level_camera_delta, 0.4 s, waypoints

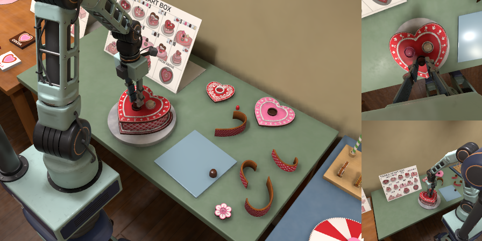R -158 946 956, 1 100 0, 75 -1 -66, 24. Base. Camera 1074, 0 74 67, 100 1 0

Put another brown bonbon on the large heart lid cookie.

R500508499500500500499 B500500500
